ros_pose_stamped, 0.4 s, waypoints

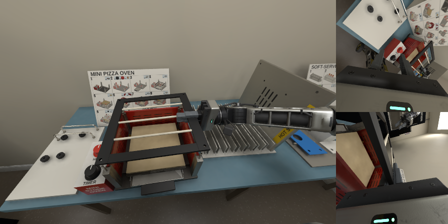R 400 -94 1061, 10 99 -2, 0 2 100, 8. L 324 415 1134, 31 -40 -86, 48 -72 50, 43. Base. Head -8 42. Camera 123 -12 1344, 74 -10 -67, -14 -99 0
right_pose: {position: {x: 0.3997, y: -0.0937, z: 1.0614}, orientation: {x: 0.034, y: 0.715, z: 0.698, w: 0.037}}
right_gripper: {position: 0.0080}
left_pose: {position: {x: 0.3235, y: 0.4148, z: 1.1344}, orientation: {x: 0.923, y: 0.283, z: 0.091, w: 0.245}}
left_gripper: {position: 0.0426}
base: {forward: 0.0000, left: 0.0000, turn_left: 0.000}
head: {pan: -0.140, tilt: 0.733}

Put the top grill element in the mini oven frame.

right_pose: {position: {x: 0.3983, y: -0.0898, z: 1.0440}, orientation: {x: 0.036, y: 0.708, z: 0.704, w: 0.035}}
right_gripper: {position: 0.0000}
left_pose: {position: {x: 0.3231, y: 0.4148, z: 1.1348}, orientation: {x: 0.923, y: 0.283, z: 0.091, w: 0.245}}
base: {forward: -0.0001, left: 0.0000, turn_left: 0.000}
head: {pan: -0.138, tilt: 0.730}
